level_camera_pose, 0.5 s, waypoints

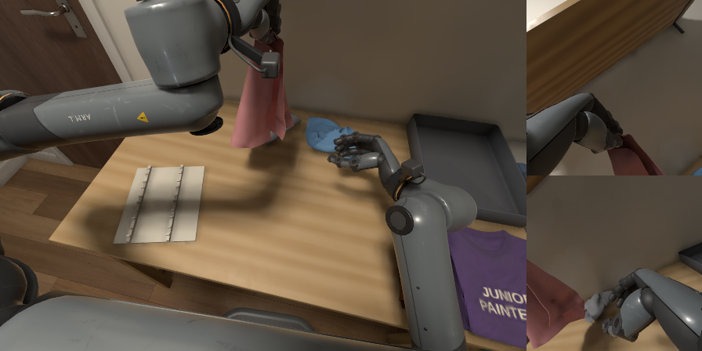R 167 410 352, -81 41 41, 45 -1 89, 29, tips 17 23 124, 26 69 125, 6 69 125, -15 69 121. L 12 188 428, 28 74 61, -27 67 -69, 0, tips 15 -37 125, 24 -51 125, 6 -52 125, -13 -48 121. Base. Head 8 55. Camera 580, 0 82 57, 100 0 0
R542603338419541541545499589029t500500500i500500500m500500500r500500500 L503547357528574561473567431000t500500500i500500500m500500500r500500500 B500500500 E500500

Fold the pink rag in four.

R543604337421538547551499586023t500502500i500498500m500498500r500499500 L504550356514579560486561422000t503481494i499510496m500505498
